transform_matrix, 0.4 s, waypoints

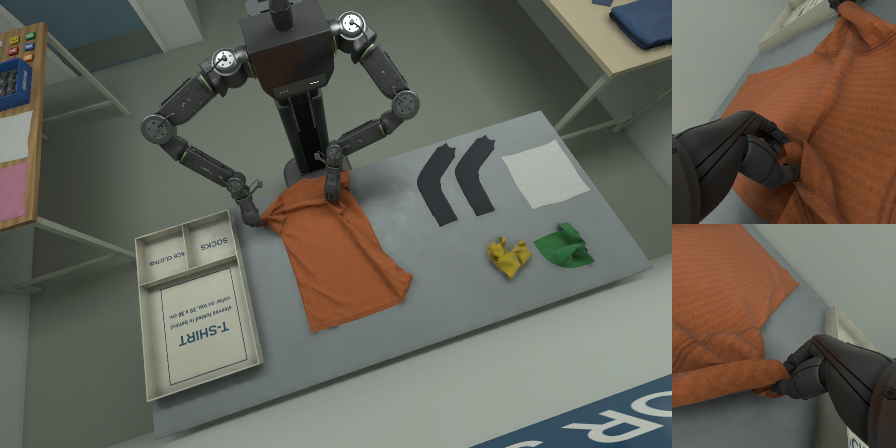R 445 -323 42, 0 0 -100, 100 0 0, 0, tips 12 32 106, 18 44 106, 3 42 107, -11 38 102, -23 40 92. L 420 -6 40, 0 0 -100, -87 50 0, 26, tips 13 -21 104, 18 -60 106, 3 -61 106, -12 -62 103, -25 -63 93. Base. Camera 993 -82 1187, -35 5 -93, 30 95 -7
right matrix: -0.002 1.000 -0.002 0.445 1.000 0.002 0.002 -0.323 0.002 -0.002 -1.000 0.042; gripper: 0.000; thumb: 0.012 0.032 0.106; index: 0.018 0.044 0.106; middle: 0.003 0.042 0.107; ring: -0.011 0.038 0.102; little: -0.023 0.040 0.092
left matrix: -0.500 -0.866 0.001 0.420 -0.866 0.500 0.002 -0.006 -0.002 0.001 -1.000 0.040; gripper: 0.026; thumb: 0.013 -0.021 0.104; index: 0.018 -0.060 0.106; middle: 0.003 -0.061 0.106; ring: -0.012 -0.062 0.103; little: -0.025 -0.063 0.093
base: 0.000 0.000 0.000

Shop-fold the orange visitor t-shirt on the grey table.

right matrix: -0.002 1.000 -0.002 0.445 1.000 0.002 0.001 -0.323 0.001 -0.002 -1.000 0.042; thumb: 0.020 0.078 0.074; index: 0.015 0.018 0.091; middle: 0.005 0.025 0.097; ring: -0.011 0.039 0.102
left matrix: -0.500 -0.866 0.001 0.421 -0.866 0.500 0.002 -0.005 -0.002 0.000 -1.000 0.041; gripper: 0.045; thumb: 0.013 -0.011 0.104; index: 0.018 -0.068 0.105; middle: 0.003 -0.068 0.105; ring: -0.011 -0.068 0.102; little: -0.023 -0.070 0.092
